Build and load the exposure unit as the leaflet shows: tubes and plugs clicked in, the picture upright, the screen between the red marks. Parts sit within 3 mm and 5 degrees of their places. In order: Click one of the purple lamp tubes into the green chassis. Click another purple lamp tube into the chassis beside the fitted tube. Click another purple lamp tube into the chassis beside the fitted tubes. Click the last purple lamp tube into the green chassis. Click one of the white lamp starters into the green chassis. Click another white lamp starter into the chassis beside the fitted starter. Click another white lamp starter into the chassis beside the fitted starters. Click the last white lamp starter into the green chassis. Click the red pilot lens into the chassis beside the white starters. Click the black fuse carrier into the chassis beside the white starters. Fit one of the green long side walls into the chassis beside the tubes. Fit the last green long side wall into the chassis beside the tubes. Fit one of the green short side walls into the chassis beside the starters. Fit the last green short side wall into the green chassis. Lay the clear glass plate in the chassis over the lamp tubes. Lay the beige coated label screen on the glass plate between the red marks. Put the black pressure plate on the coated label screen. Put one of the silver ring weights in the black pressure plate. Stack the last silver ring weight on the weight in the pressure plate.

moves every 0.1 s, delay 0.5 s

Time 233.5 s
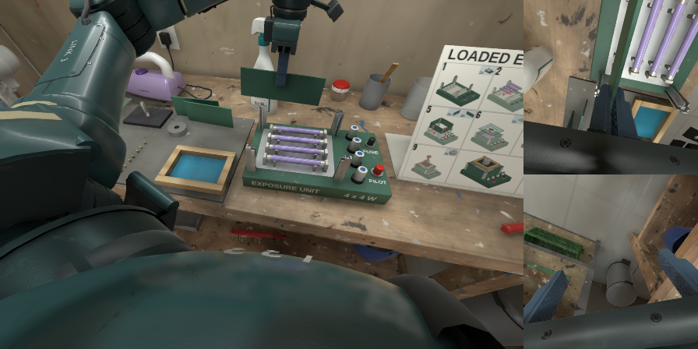C550 R613569228500600500459500591110e614536157 L517560369495600500485500401003e453521343 E536550

L500502500
hold
hold
hold
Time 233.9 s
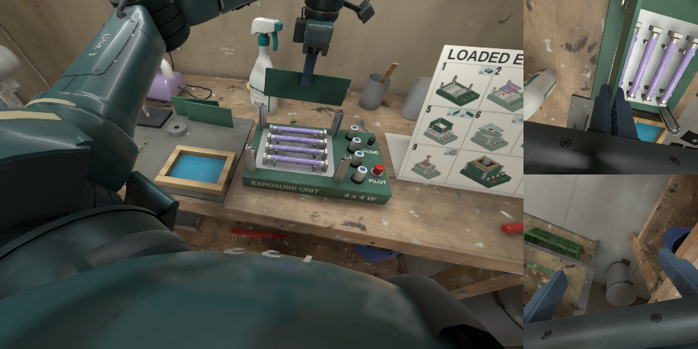C550 R613569228500600500459500591110e614536157 L526562369494600501485500401003e460522343 E536550

L499502501
L499505502
L499507501
L500507500
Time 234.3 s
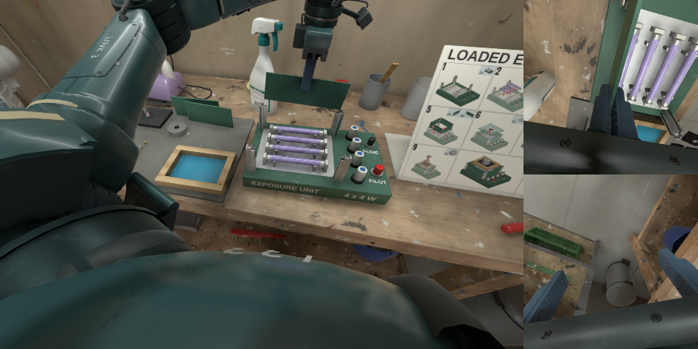C550 R613569228500600500459500591110e614536157 L526563369495600501485500401003e460523343 E536550

L501505500
L502503500
hold
L501501500
L500502500500500498500
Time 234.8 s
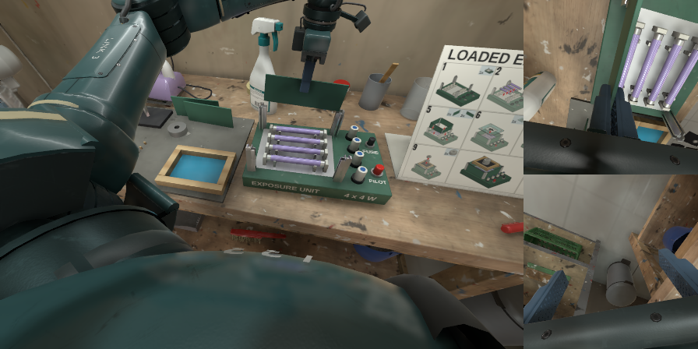C550 R613569228500600500459500591110e614536157 L526566370495600501485500401003e459524343 E536550

L500504500500500497500
L499506500500500496500
L499507500500500497500
L499508500499500497500
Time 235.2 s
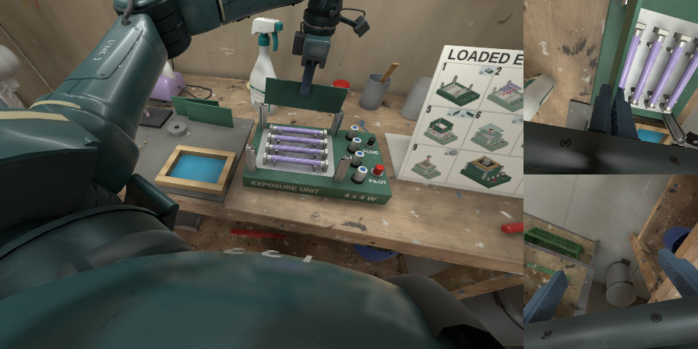C550 R613569228500600500459500591110e614536157 L526567370494600501485500401003e460524343 E536550

L499507500
L499505500
hold
hold
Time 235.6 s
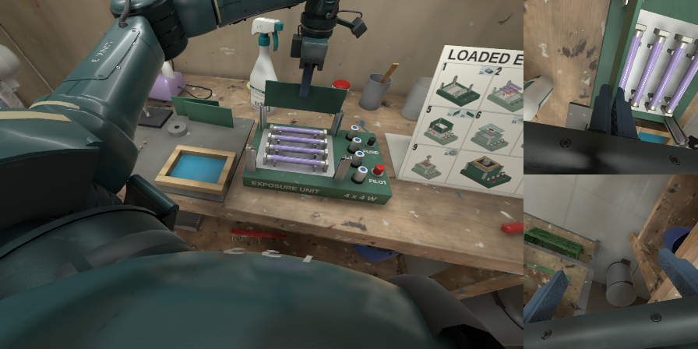C550 R613569228500600500459500591110e614536157 L526569370499600501485501401003e457526344 E536550

hold
L500508500
L500517500
L500523500
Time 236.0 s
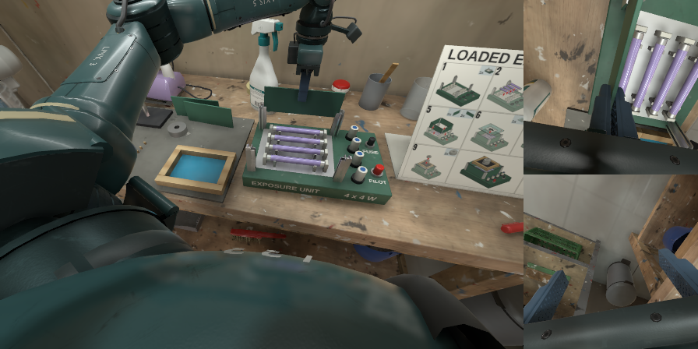C550 R613569228500600500459500591110e614536157 L526571370501600500485500401003e455527344 E536550

L500522500
L500519500
L500516500
L500512500
L500508500
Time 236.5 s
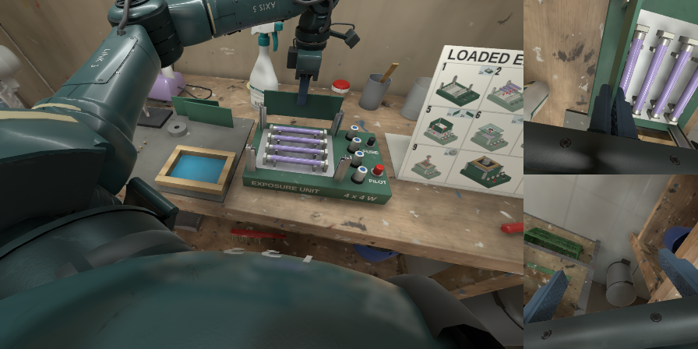C550 R613569228500600500459500591110e614536157 L526576370500600500485500401003e455529344 E536550

L500503500
L499501500
hold
hold
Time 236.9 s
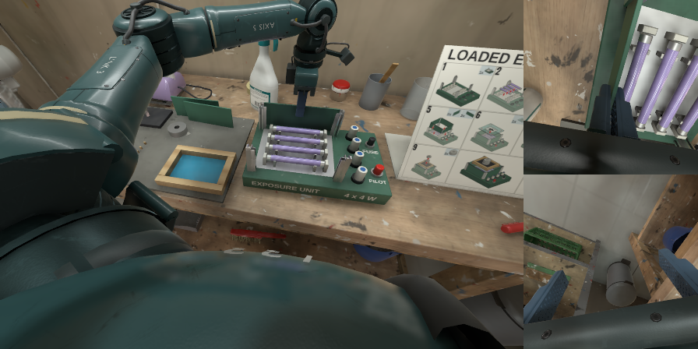C550 R613569228500600500459500591110e614536157 L526584370500600500485500401003e454533344 E536550

L500501500500500500513
L500500500
hold
L500497500
L500487500
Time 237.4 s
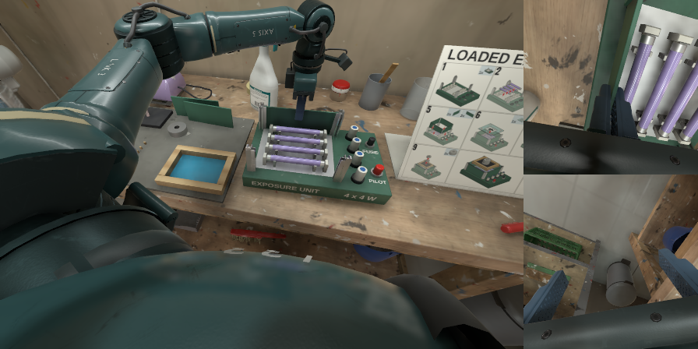C550 R613569228500600500459500591110e614536157 L526585370501600500485500401003e454533344 E536550

L499475500
L497461500
L490456498500500500514
L473466496
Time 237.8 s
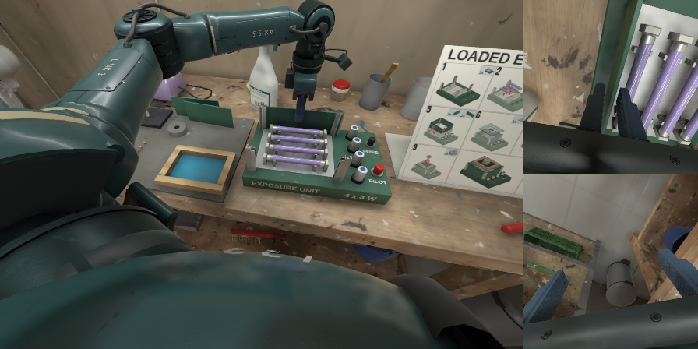C550 R613569228500600500459500591110e614536157 L526585370501600500485500401016e454533344 E536550

L456482493500501500500
L447496492e448499491
L445503491
L445505491
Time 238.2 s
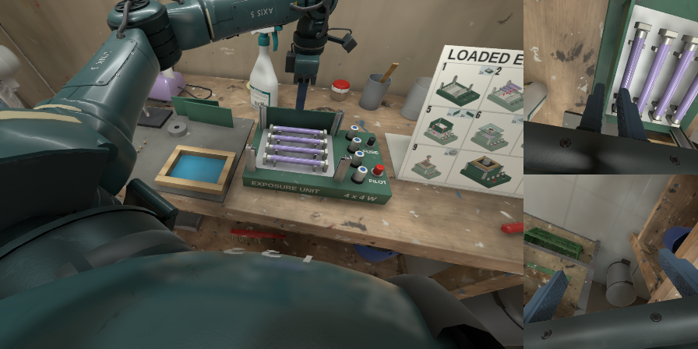C550 R613569228500600500459500591110e614536157 L524571370501600500485501401021e453527344 E536550

L445505491
L445505491499501501500
L446505491
L446505491
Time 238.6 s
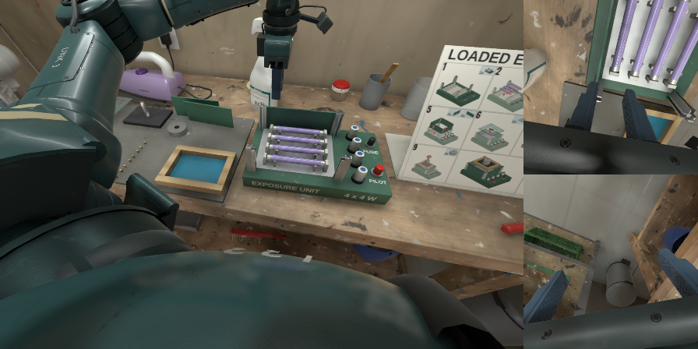C550 R613569228500600500459500591110e614536157 L507566367501600501484501401030e439526342 E536550

L445506491
L445506491
L445505491
L445505492
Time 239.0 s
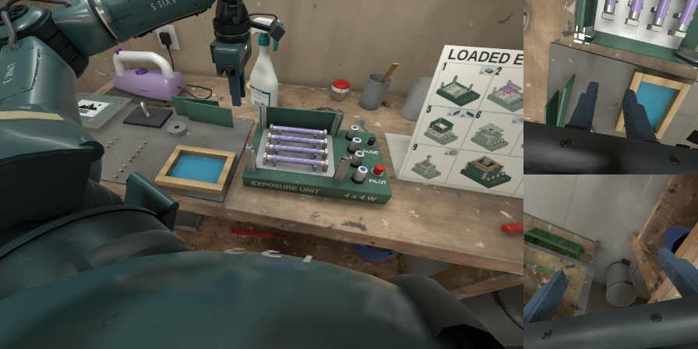C550 R613569228500600500459500591110e614536157 L484568363501600501483501401030e419530334 E536550

L445505491500501500500
L445505491
L446505491e481513464
L446505492499500501500e483509465
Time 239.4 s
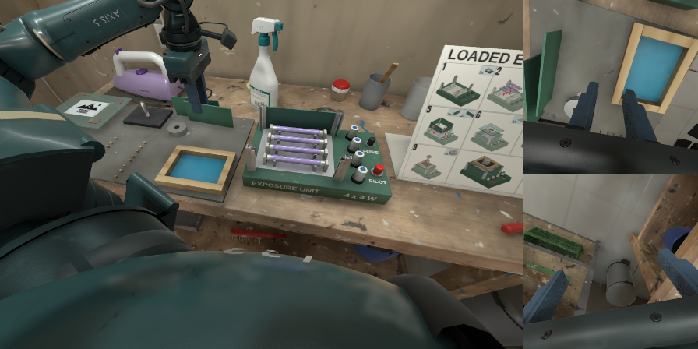C550 R613569228500600500459500591110e614536157 L458571359500600501483501401030e398536318 E536550

L445505491e484499463
L445505491e485488461
Re500499500 L445505491500501500500e488483461
L445504492e492484466
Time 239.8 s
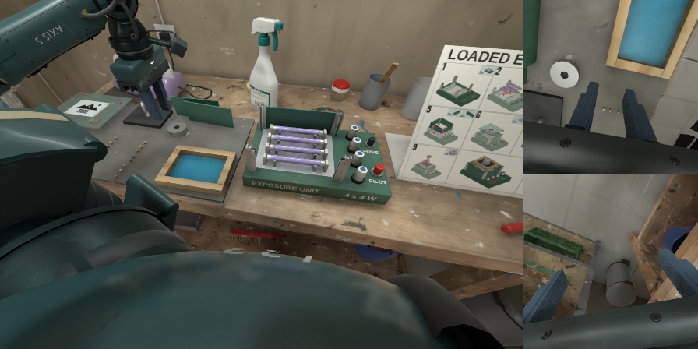C550 R613569228500600500459500591110e614536157 L435573356501600501482501402030e387540301 E536550

L445505492
L445505492
L445505491
L445505491
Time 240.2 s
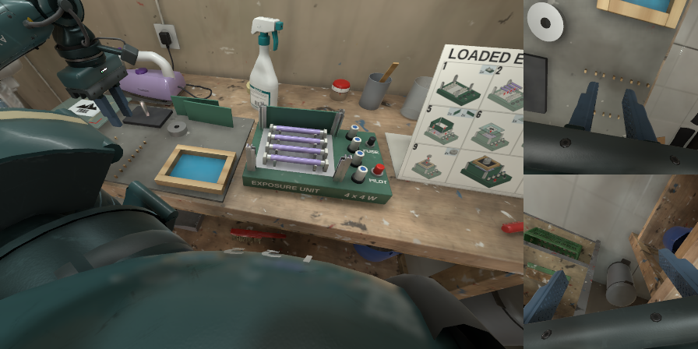C550 R613569228500600500459500591110e614536157 L412575352500600500482500402030e381537285 E536550

L446505491500501501500e499500487
L450505492e499503494
L456504493
L468503495
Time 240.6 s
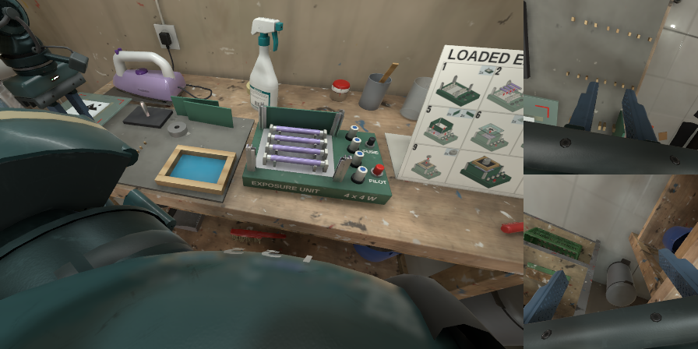C550 R613569228500600500459500591110e614536157 L392577349501600500481500402030e380535277 E536550

L480502497
L489501499
L494500500
hold
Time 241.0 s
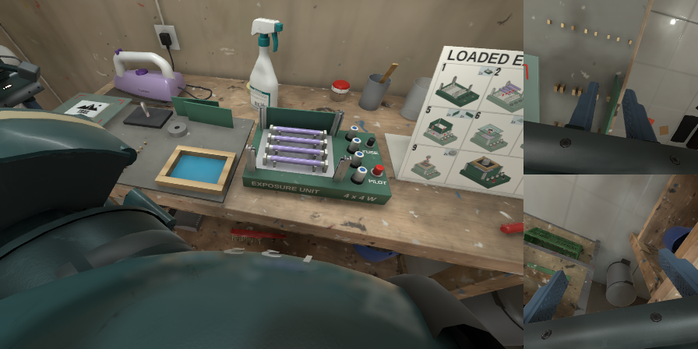C550 R613570228500600500459500591110e614537157 L370580345500600500480500402030e379536271 E536550

L500500500
hold
hold
L489500502500500500486
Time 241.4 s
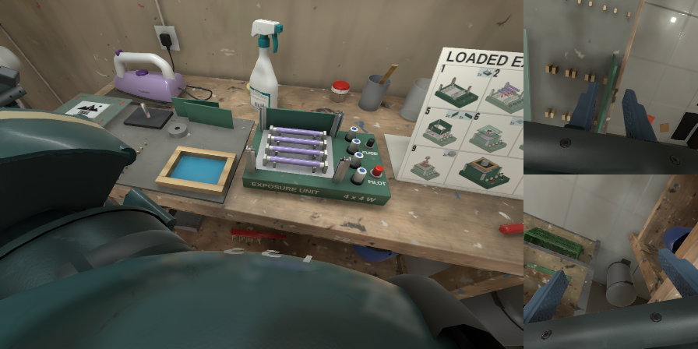C550 R613570228500600500459500591110e614536156 L362581344500600500480500402030e379536271 E536550

L477501504
L465501507
L460503508501500500500
L468512506
L481521503
